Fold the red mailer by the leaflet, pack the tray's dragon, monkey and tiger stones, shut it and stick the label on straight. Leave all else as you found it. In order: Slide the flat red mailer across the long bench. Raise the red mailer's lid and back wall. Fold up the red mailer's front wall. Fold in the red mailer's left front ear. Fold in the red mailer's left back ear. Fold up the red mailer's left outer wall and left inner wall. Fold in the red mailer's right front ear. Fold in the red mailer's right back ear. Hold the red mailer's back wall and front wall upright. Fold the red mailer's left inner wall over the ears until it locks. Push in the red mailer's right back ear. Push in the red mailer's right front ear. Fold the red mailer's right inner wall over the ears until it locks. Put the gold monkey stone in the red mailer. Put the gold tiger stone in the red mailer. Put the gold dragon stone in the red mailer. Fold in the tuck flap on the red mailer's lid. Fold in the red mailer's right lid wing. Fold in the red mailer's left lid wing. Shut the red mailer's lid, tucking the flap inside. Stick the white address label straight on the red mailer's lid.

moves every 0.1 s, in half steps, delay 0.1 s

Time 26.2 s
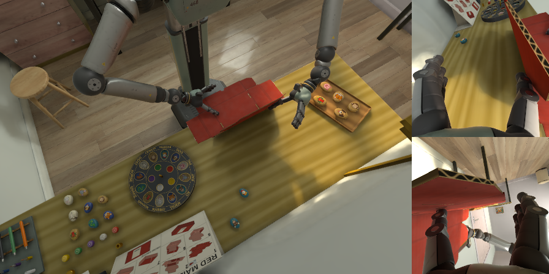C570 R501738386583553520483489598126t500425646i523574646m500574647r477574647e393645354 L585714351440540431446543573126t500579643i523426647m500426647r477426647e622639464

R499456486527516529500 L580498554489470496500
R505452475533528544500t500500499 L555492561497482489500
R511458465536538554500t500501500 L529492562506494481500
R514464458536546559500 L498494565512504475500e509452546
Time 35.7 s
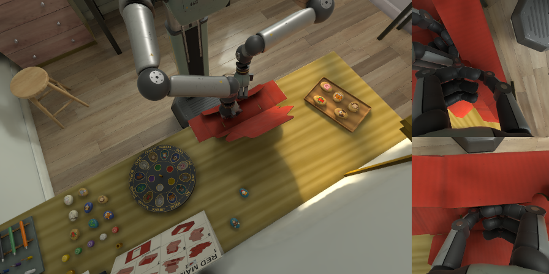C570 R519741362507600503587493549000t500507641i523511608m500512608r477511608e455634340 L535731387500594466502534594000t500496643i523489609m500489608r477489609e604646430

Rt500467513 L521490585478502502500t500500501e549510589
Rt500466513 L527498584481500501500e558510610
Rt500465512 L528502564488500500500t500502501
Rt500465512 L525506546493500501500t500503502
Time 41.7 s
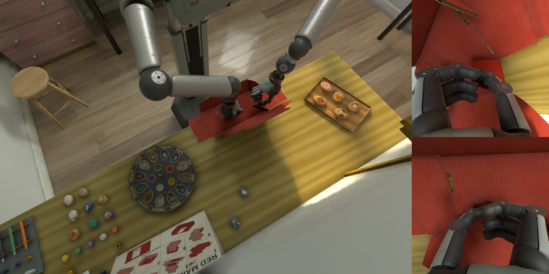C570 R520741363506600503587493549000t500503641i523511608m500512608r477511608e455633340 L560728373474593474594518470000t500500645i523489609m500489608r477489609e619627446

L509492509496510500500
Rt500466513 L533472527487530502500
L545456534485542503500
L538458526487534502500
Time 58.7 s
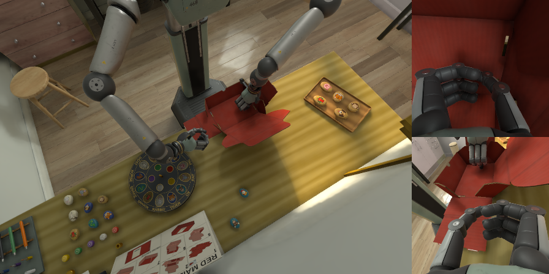C570 R488726335567547558563507422000t500500645i523511608m500512608r477511608e405643347 L546741378493600496588508546000t500493640i523489609m500489608r477489608e600632421

hold
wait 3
R505500503
Lt500538514
hold
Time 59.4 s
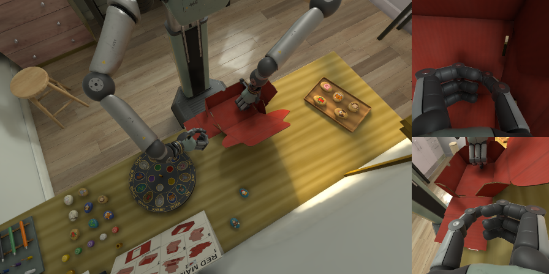C570 R488726335567547558563507422000t500500645i523511608m500512608r477511608e405643347 L546741378493600496588508546000t500493640i523489609m500489608r477489608e600632421

hold
Rt500495503i500502505m500501505r500502505
Rt500469507i500517523m500516523r500517523
Rt500431500i500553533m500553533r500553533
Rt500415486i500576521m500576521r500576521
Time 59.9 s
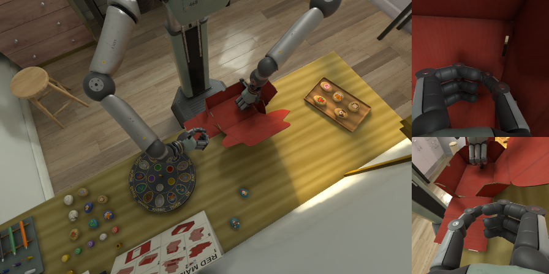C570 R488726335567547558563507422003t500494648i523514616m500514616r477514616e405643347 L546741378493600496588508546000t500493640i523489609m500489608r477489608e600632421

Rt500425476i500574497m500574497r500574497
Rt500452477
Rt500473482 Lt500537514
Ri500507495m500507495r500507495
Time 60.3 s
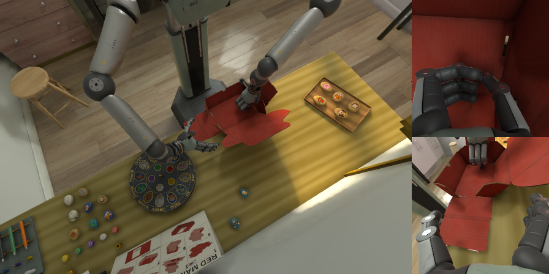C570 R488726335567547558563507422126t500411635i523595634m500596633r477595633e405643347 L546741378493600496588508546000t500493640i523489609m500489608r477489608e600632421

hold
hold
R488524500502486501500
R480544503502472501500e593498469
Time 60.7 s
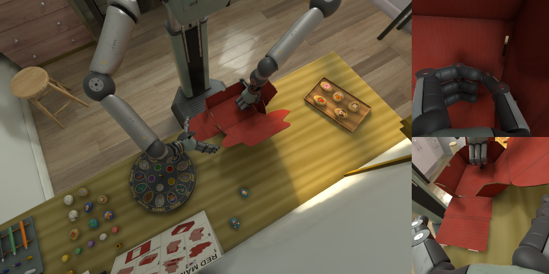C570 R488726335567547558563507422126t500398626i523602628m500602629r477601629e405643347 L546741378493600496588508546000t500493640i523489609m500489608r477489608e600632421

R508538511501474498500
R537528528500484496500
R555518540502492497500 Lt500537514
R560512545503496495500 Lt500536514
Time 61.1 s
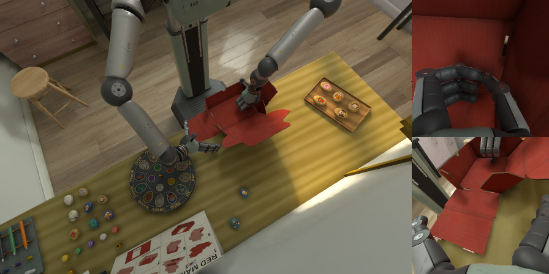C570 R489734338557545569575507434126t500398625i523603628m500602629r477601629e421645342 L546741378493600496588508546000t500492640i523489609m500489608r477489608e600632421

R545510543501490487500
R525514546497482480500
R506516556494482478500
R493518567491490479500
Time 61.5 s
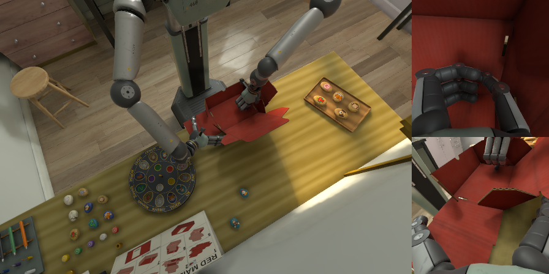C570 R498737347555539574580500440126t500398625i523603628m500602629r477601629e426649343 L546741378493600496588508546000t500492640i523489609m500489608r477489608e600632421

R498516565493510484500
R513510555496528491500
R523504545500536496500i500497502 Lt500537514
R534500537504540497500t500502502m500498502r500498502e420528549
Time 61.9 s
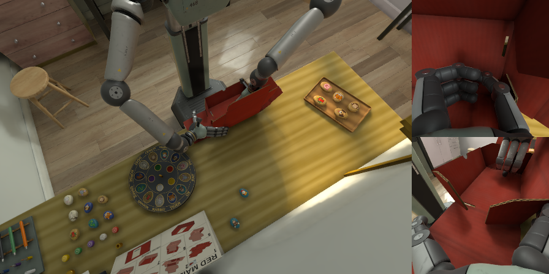C570 R498740359564536568575487436126t500398625i523605626m500602629r477601629e411655349 L546741378494600496588507546000t500492640i523489609m500489608r477489608e600632421

R538496526504540500500t500506505i500498501m500494504r500494504 Lt500537514
R537494523506536501500t500509508m500490506r500490506 Lt500537514
R530492517509524500500t500511509m500488507r500488507 Lt500538514
R522492510511512501500t500512509m500489507r500489507
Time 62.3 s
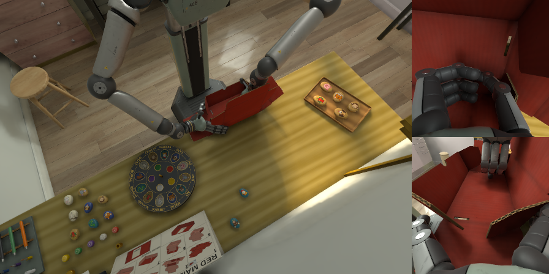C570 R504739363582533546552489415126t500402629i523602629m500597632r477596633e395660360 L546741378494600496588507546000t500494640i523489609m500489608r477489608e600632421

R516490504511504501500t500509507i500499500m500501499r500493505
R514488499510500503500t500503502i500497503m500501500r500502499
R513488498512498502500t500501500i500498502m500499500r500504497
R510486494514498503500t500500499i500499501m500499500 Lt500538514
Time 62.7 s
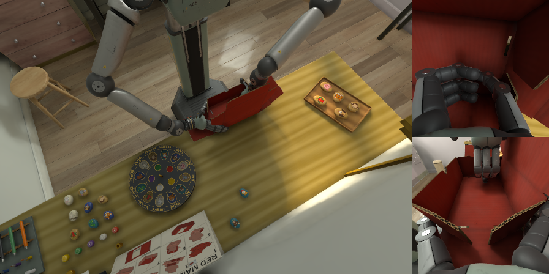C570 R506737364585530543546496411126t500409635i523599630m500593635r477587638e394662362 L546741378494600496588507546000t500494640i523489609m500489608r477489608e600632421

R507488492514500503500t500503502i500496503m500497502r500500499
R506488490512502502500i500497502m500498501
R506488490512502502500 L510530510t500539514
R505488491512500502500t500505503 L509526509
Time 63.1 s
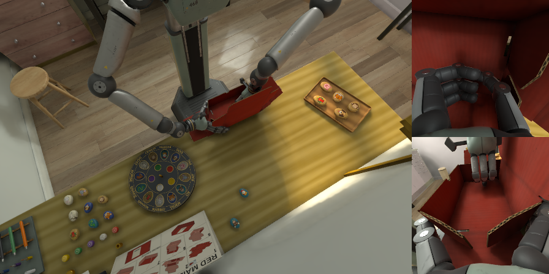C570 R506735363585527546546505411126t500408633i523598632m500590636r477590636e395662361 L546741378493600496588508546000t500494640i523489609m500489608r477489608e600632421

R505490491511500501500t500504503 L503514504
R505492491508502502500 L498502499
L502494501t500536512
Rt500503502i500499501m500499501r500499501 L506492506t500533509
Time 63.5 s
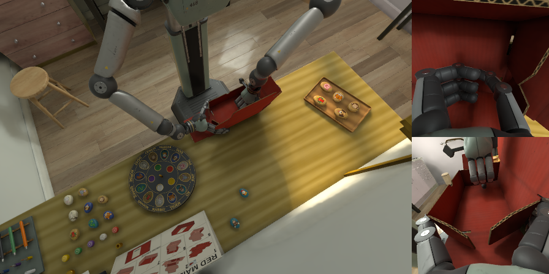C570 R507733361585524547546511412126t500409635i523597633m500589636r477589636e396662361 L545739377494600497588507546000t500502645i523489609m500489608r477489608e599631419

R501498503t500503502i500498501m500498501r500498501 L507498508t500525506e497492496
Rt500503502i500497501m500496502 Lt500519503
Rt500504503m500495503r500498502 Lt500510501
Rt500505503i500497502r500497502 Lt500511501
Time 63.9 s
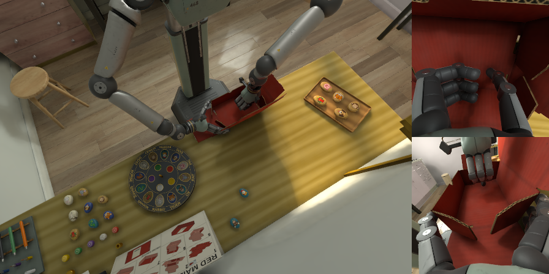C570 R507733361585524547546512412126t500411636i523595634m500589636r477588637e395662361 L545737377495600498588505547015t500521653i523489609m500489608r477489608e599629419

Rt500506503i500497502m500494503r500496502 Lt500507500
Rt500507504i500496503m500493504r500495503 Lt500498500
Rt500507504i500496502m500493504 Lt500495500
R499500502t500507504i500496502m500493504r500497502 Lt500493499
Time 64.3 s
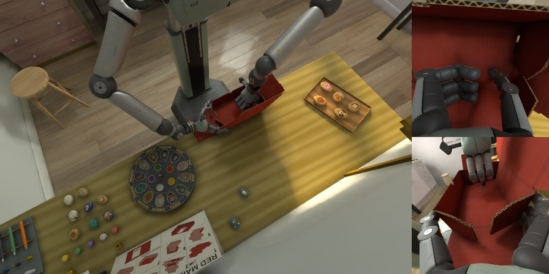C570 R507733361585524547546512412126t500414638i523591636m500587638r477584639e395662361 L546737377496600498588505547017t500523652i523489609m500489608r477489608e598629418

Rt500509505i500496502m500492505r500495503 Lt500491498
Rt500509505i500496502r500494503 Lt500490498
Rt500510505i500496502m500492504r500494503 Lt500489497
Rt500512505i500495502m500491504r500493503 Lt500488497
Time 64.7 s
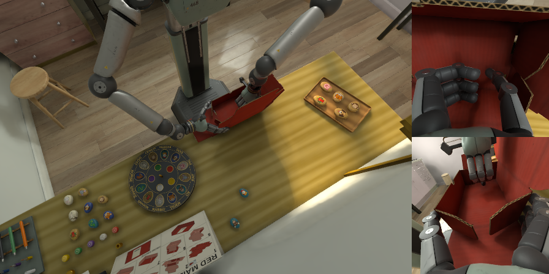C570 R507733361585524547545512412126t500416640i523587638m500585640r477582641e395662361 L546738377496600498588504547011t500518651i523489609m500489608r477489608e598629418

Rt500513505i500496502m500491504r500492504 Lt500489496
Rt500512505i500497502r500491504 Lt500489496
Rt500511505i500498502r500490505
Rt500512505i500498501m500492504r500489505 Lt500494497
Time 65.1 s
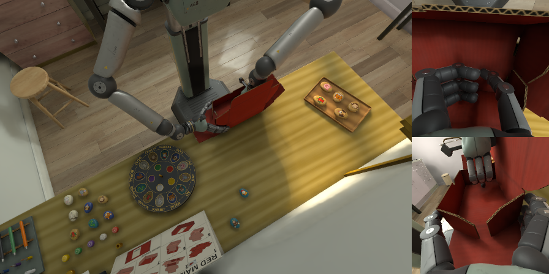C570 R507733360585524547546512412126t500419641i523582640m500582641r477582642e395662361 L546738377496600498588505547000t500505647i523489609m500489608r477489608e598630418

Ri500497501r500488505
Rt500514506i500497501m500491504r500487505 L501498503t500498499
Rt500515506i500497501m500490504r500486505
Rt500516507i500496502r500486506
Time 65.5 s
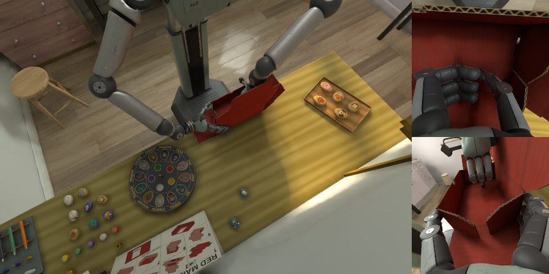C570 R507733360585524547545512412126t500419641i523580641m500582642r477581642e395662361 L546738377495600498588505547000t500500645i523489609m500489608r477489608e598630419

Rt500517507i500495503m500489505r500485506 L505482503492500498500
L511454504478498495500
Rt500522507i500492504m500489505 L525428509463498493500
Rt500488495i500504500m500507498r500512496 L541412516455498491500e562452569
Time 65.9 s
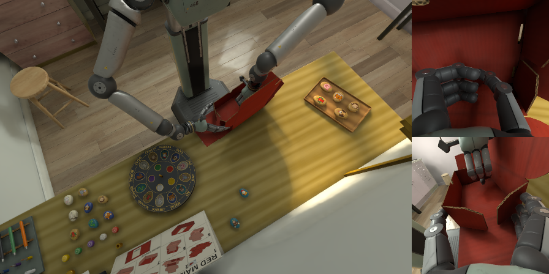C570 R507733360585524547545513412125t500431646i523576644m500573646r477568647e395662361 L547734377497600491588507547000t500500645i523489609m500489608r477489608e602627421

Rt500481492i500505499 L552410518451498489500e564452579
Rm500509496 L537442512467500493500
Rt500491496r500504498
Rt500498499 L501500498
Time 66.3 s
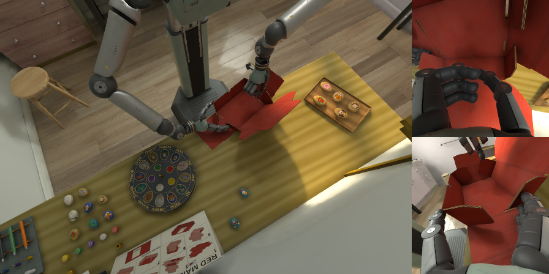C570 R507733361585524547546512412126t500420643i523580643m500579644r477579644e395661361 L556717380504592461588515544000t500500645i523489609m500489608r477489608e614618436

hold
hold
hold
hold
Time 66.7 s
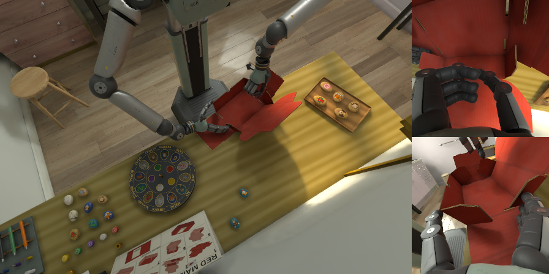C570 R507733360585524547545513412126t500418641i523580643m500580643r477580643e395661361 L556717379504592461588515544000t500500645i523489609m500489608r477489608e614618436

R486494483500498500500t500498499i500502499m500503499r500503499 L496514507511492504500
R477492464497494501500t500494496i500506496m500506496r500506496 L491530509525486509500
R481494453495480502500t500491494i500509494m500509494r500509494 L488544509533480511500
R492500452491466504500t500489492i500511492m500511492r500511492 L487552511537478512500
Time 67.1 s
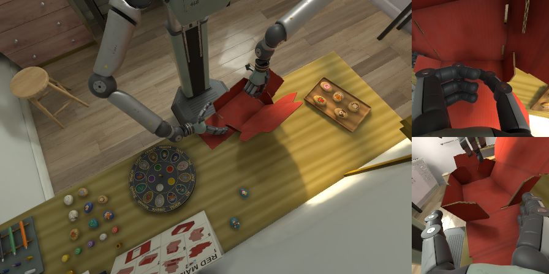C570 R504732357584525548547512413126t500417641i523582642m500582642r477582642e396660360 L555720380502595469586514550000t500500645i523489609m500489608r477489608e612619433

R502500451488460505500t500488491i500512492m500512492r500512492 L489556512534480512500
R507500458488458505500t500488489i500513491m500513491r500513491 L491556511528482511500
R508500461488458505500t500490490i500511493m500511493r500511493 L495558509518490505500e478534478
R509500459487458507500t500493493 L497554505e484530487
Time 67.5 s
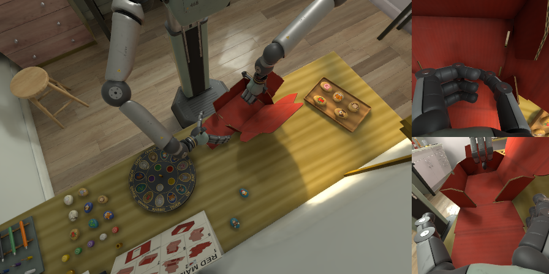C570 R503733347567530567569508428126t500405632i523596633m500596633r477595633e417653347 L552732382497600494576507565000t500500645i523489609m500489608r477489608e606627426

R507500458487460507500 L498544503e491526495
R510498462486460504500 L500534504
R516500479489468503500 L497530501t500502502
R524502498494476503500 L494530499
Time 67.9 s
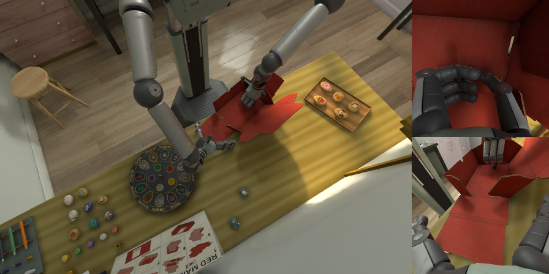C570 R503734338544539581586505450126t500398625i523603628m500603628r477603629e448648343 L553741383497600496575505566000t500496641i523489609m500489608r477489608e604631425

R535508524496488503500
R542510544499494497500 L494524499t500511509
R531514552502492485500
R511520554500490475500 Lt500515512
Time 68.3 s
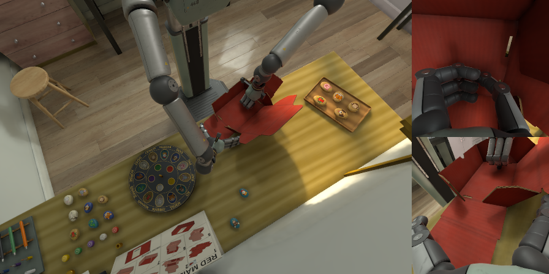C570 R511735342535542584592504460126t500398625i523603628m500603628r477603629e458649345 L552742382496600496575506566000t500488636i523489609m500489608r477489608e604632425

R495520562496498475500 Lt500517513
R486516566496510479500t500501501i500498501m500498501r500498501 Lt500518513
R496508557498524487500t500505505m500493504r500494504 Lt500520514
R510502547500534496500t500508508i500498502m500490506r500490506 Lt500521514
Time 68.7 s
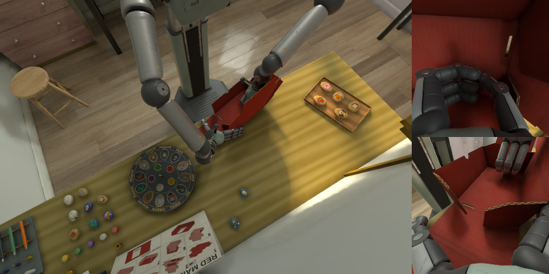C570 R511739354541537583591488460126t500398625i523604627m500602629r477602629e447651344 L552742383495600495575507566000t500487637i523489609m500489608r477489608e604632425

R523498536503540499500t500511510m500489507r500489507 Lt500523514
R529496530504540500500t500512509m500489507r500488507e404534529 Lt500524514
R530496528506536501500t500513509m500489508r500490507e424530529 Lt500526514
R528494525506530501500t500506504m500499500 Lt500528515
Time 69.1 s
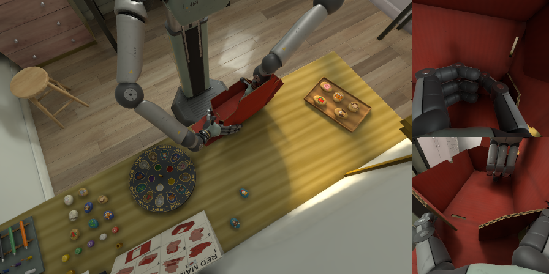C570 R515739361564534569576487436126t500407634i523604627m500590636r477590637e423657348 L551742382495600495575507566000t500488638i523489609m500489608r477489608e604632425

R523490515508518502500t500502501r500495503 Lt500530515
R517488503512506502500t500505503i500497502m500498501r500500499 L503524506t500531515
R514488496512502502500t500508505i500496503m500495503r500500499 Lt500532514
R509488491512502502500t500512508m500494504r500499500 Lt500534514
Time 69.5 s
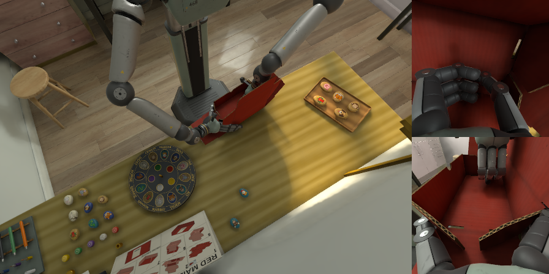C570 R517738363573531561566492426126t500405632i523603628m500589637r477584641e415661351 L551741382495600495575507566000t500490640i523489609m500489608r477489608e604632425

R506488490514502503500t500511507i500500501r500498501 Lt500535514
R507486488513500505500i500498502m500498501 Lt500536514
R507486488513500505500 L505526512504500497500t500538514
R507486488513502505500 Lt500539514
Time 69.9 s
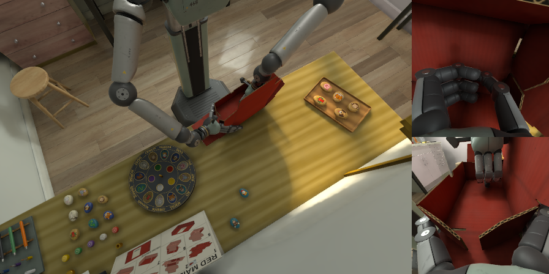C570 R518736361572526564566501425126t500409634i523600631m500585639r477583641e418661351 L551741381495600494575508566000t500492640i523489609m500489608r477489608e604632425

R505486487513502505500 Lt500539514
R505486487514500503500 Lt500539513
R506488490511500504500 Lt500539513
R507492492509500505500r500498501
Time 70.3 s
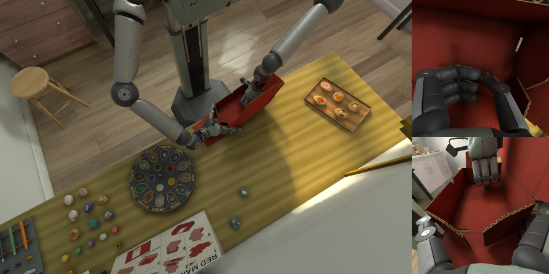C570 R517734360572522566566508425126t500409635i523599632m500585639r477583641e419661351 L551741381495600494575508566000t500494642i523489609m500489608r477489608e604632425

Rm500501500
R506494497
hold
Rm500499501
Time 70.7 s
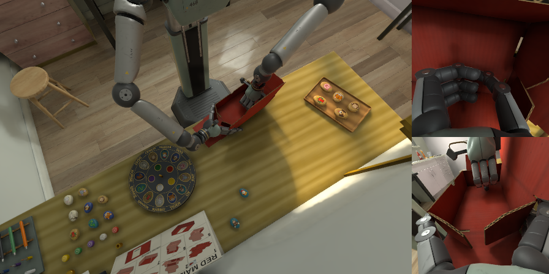C570 R517733359571521567566511426126t500409635i523599632m500587639r477582641e420661350 L551741381495600494574508566000t500495642i523489609m500489608r477489608e604632425

hold
Lt500537512
R506496497502502501500t500510506i500499501m500498501r500497502
R504496497502504501500t500514508i500497502m500496502r500495503
R500496500502506501500
R498498503503508502500t500514508i500497502m500496502r500494503 Lt500537512
R497498505503508504500t500514507i500497501r500492503
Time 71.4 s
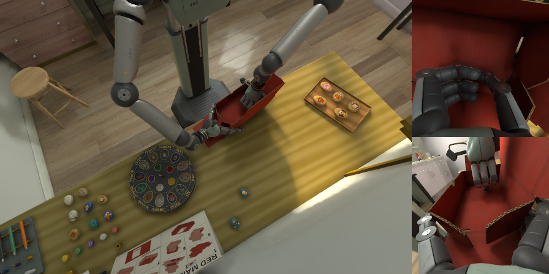C570 R517733359573521565565511424126t500411636i523596633m500585640r477582641e418662351 L551741381495600494574508566000t500496641i523489609m500489608r477489608e604632425

R499500506501508503500i500497502m500497502r500490504
R498500508501510503500
R496500511503514504500m500498501r500489505
R494500515503516502500
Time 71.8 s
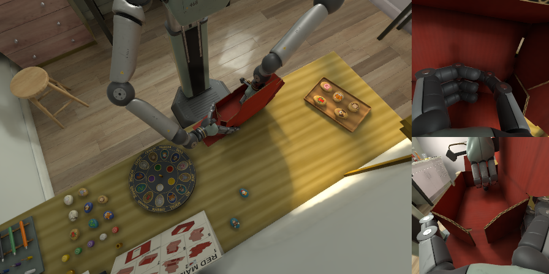C570 R515733360576521562561511422126t500414638i523593635m500583641r477582641e413663353 L551741381495600494575508566000t500497641i523489609m500489608r477489608e604632425

R494500519502516501500t500510505m500499500r500488505
R495500518501516503500
R493502517503518504500t500509505r500487506 Lt500535512
R495502518503516502500
